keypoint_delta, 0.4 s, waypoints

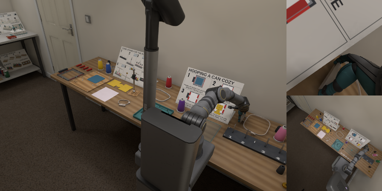R 714 896 1095, 12 99 -7, 59 -2 81, 81, tips 15 -8 104, 19 83 104, 1 98 102. Base. Camera 1706, 1 55 84, 100 -2 0

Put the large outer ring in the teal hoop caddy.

R497391477495502517508498481t498518502i498496501m503479503 B500500500
